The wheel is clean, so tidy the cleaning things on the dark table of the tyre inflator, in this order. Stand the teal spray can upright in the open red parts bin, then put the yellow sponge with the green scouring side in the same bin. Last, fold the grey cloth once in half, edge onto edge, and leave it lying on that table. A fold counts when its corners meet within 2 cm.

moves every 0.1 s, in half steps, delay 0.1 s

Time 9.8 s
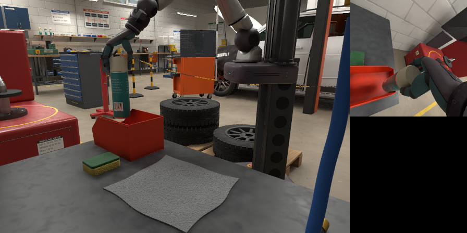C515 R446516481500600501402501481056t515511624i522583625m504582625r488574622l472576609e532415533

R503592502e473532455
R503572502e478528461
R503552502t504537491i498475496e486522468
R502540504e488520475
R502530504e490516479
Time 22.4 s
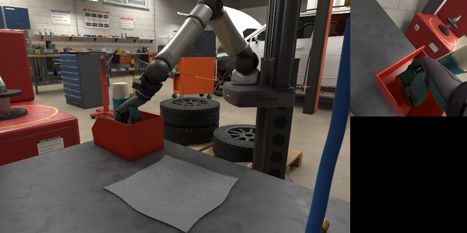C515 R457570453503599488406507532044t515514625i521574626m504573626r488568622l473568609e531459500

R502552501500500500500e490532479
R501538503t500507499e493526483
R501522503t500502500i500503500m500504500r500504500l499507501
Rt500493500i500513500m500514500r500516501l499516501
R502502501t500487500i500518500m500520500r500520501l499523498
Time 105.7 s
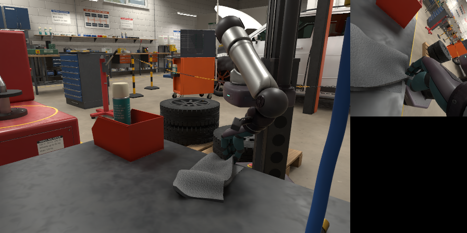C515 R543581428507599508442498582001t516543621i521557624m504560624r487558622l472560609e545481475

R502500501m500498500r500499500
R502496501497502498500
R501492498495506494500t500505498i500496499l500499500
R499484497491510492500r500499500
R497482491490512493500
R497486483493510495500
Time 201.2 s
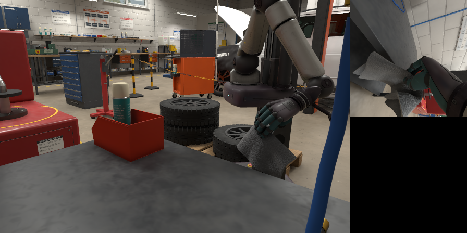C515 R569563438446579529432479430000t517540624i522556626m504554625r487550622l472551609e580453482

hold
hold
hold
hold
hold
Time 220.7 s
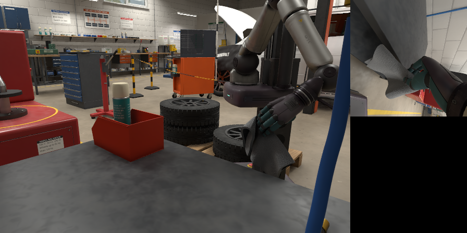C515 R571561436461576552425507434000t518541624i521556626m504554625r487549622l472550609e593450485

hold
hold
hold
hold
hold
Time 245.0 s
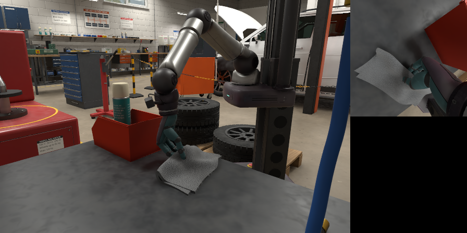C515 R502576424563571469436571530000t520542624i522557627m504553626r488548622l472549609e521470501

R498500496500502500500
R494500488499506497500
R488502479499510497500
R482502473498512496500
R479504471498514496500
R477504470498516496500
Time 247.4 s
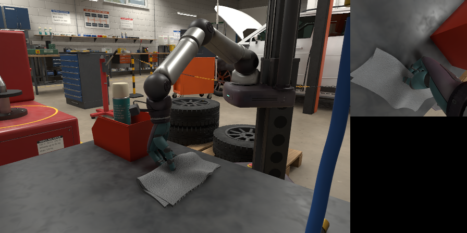C515 R494580413554574461440567543000t519541624i521557627m503553625r488548622l472549609e523480492

hold
hold
hold
R500504500t497513495
R497504498
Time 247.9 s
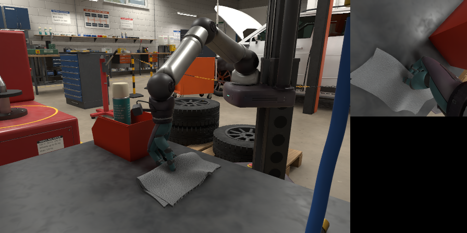C515 R494580413552577462438564545000t519541624i520556626m504553625r488548622l472549609e524480491

R495504494
R494502491
R494502491
R494502491
hold
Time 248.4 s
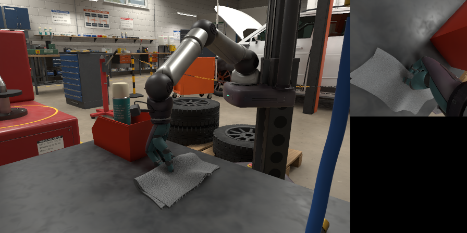C515 R492580411552577462438564545000t519540624i520556626m504552625r488548622l472549609e524482490

R499502497
hold
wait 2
R502500501502500501500t497510496i500492497m500498499r500501500l499502500
R501498503t497499499i501502499m500507500r499509500l498510501
R501494503502500504500t496486500i501513499m500516500r500519500l498520501
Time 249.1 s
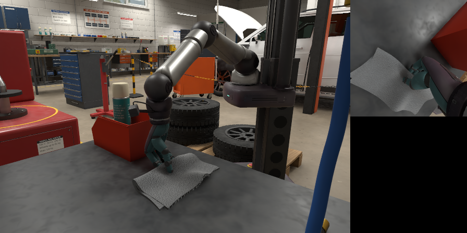C515 R492580411552577462438564545000t519540624i520556626m504553625r487549623l472550609e524483489

R499490504504500505500t496481500i500516499r500521499l500518500
R499488504503500507500t498483501i500514500m500517501r501514499l502514499
R499492504504500505500i500510500m500517501r500508499l501508499
R499492504504500505500t500497500i500507500m500515501l501505499
R498492506504500505500i500506500m500513501
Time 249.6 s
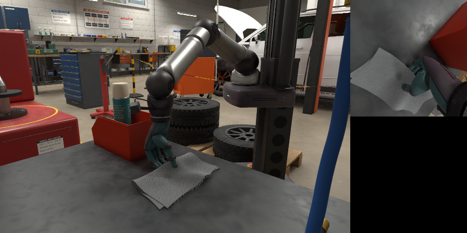C515 R492578411549580464435561546034t515521625i521572625m504570624r487572621l472574609e526481488

R497492508504500505500
R496492509505500506500i500499500m500506501
R493492510506500509500i500497500m500503501
R491492513508500510500m500500501
R487492515508500513500i500498500m500496500
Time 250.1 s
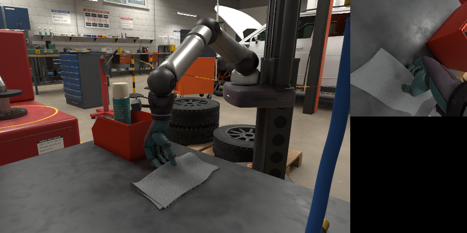C515 R490577412545583467433556549041t515521624i521574625m504580625r487573621l473575609e528479488

R485492519510500514500m500493500
R484490520510500514500m500494500
R485486519510500514500t500492500i500508500m500504500r500508500l500508500
R487478518511500515500t500483500i500517500m500515500r500517500l500517500
R493468514511500515500
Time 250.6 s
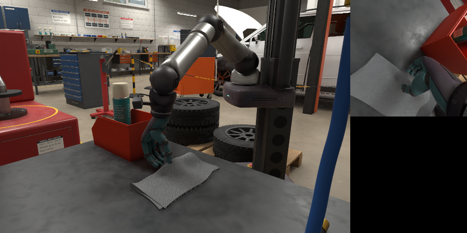C515 R487575416537589473428546552045t515517624i521577625m504577626r487577621l472580609e530477486

R500448510510498517500i500509500
R505426506510496517500
R509406504512496518500e533454501
R512398504514496519500
R511398505512498518500
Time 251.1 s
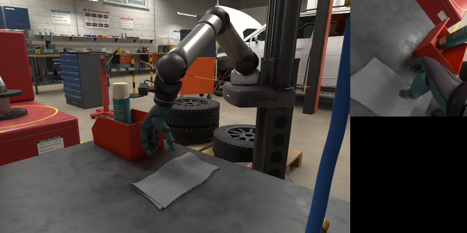C515 R486565417528594480423535554070t515504624i521589625m504589626r487590621l473590609e535471486

R512406504512498518500
R509424504510498514500
R508444503508498510500
R505468503
hold
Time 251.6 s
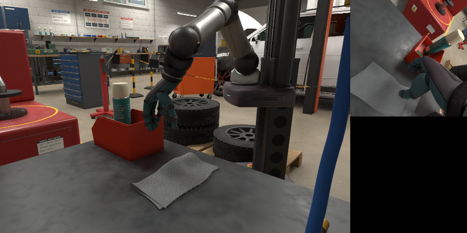C515 R488548418518598488419521555070t515504624i521589625m504589626r487590621l473590609e543463486

hold
hold
hold
R508492503500498500500t500489500i500511500m500512500r500511500l499510496
R517486507500496500500t500484499i500513500m500518500r500516500l500511495
R534472511501494503500
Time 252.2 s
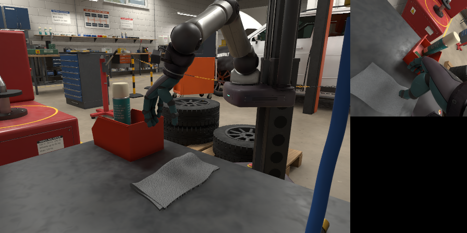C515 R488546418517598489419521554083t515498625i521596626m504596626r487596622l472595607e543462487

R549460517501490503500i500506499r500507500l499507496
R566446524501486503500i500504499l499506497
R579438530502484504500
R591436536502482504500
R597440543502482504500
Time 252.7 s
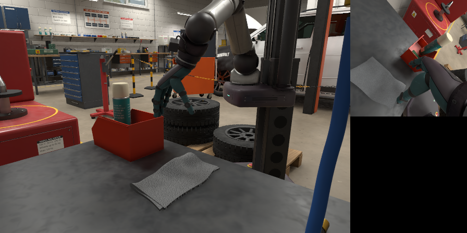C515 R499537422516598490414519548096t515488623i521606624m504607626r487607622l472604603e552449494

R601446551502482504500
R602454556503484502500
R602462560503484502500
R602468563502486501500
R601470565501486503500
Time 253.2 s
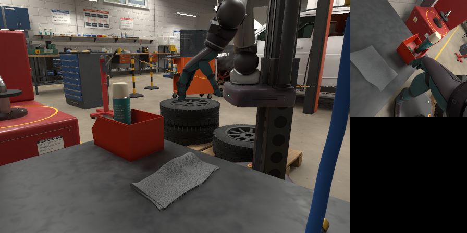C515 R519528432514599494409516537096t515488623i521606624m504607626r487607622l472604602e563435507

R599470564501486503500
R591472558502486501500
R580476550502488501500
R559484538502492501500
R539488527502494501500
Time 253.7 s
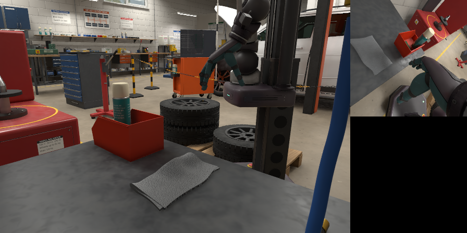C515 R537522444513599495405514529096t515488623i521606624m504607626r487607622l472604602e572428520

R523494516
R512496508
hold
hold
hold
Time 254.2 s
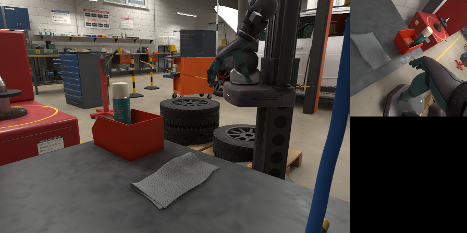C515 R541522446513599496405514527096t515488623i521606624m504607626r487607622l472604602e573427522

hold
hold
hold
hold
hold
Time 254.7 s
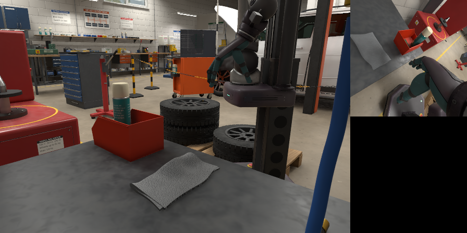C515 R541522446513599496405514527096t515488623i521606624m504607626r487607622l472604602e573427522

hold
hold
hold
hold
hold
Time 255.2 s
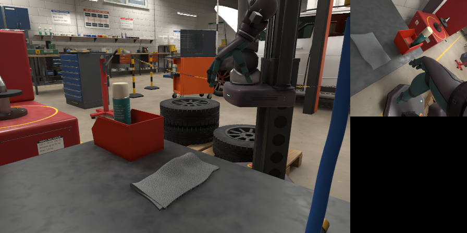C515 R541522446513599496405514527096t515488623i521606624m504607626r487607622l472604602e573427522

done
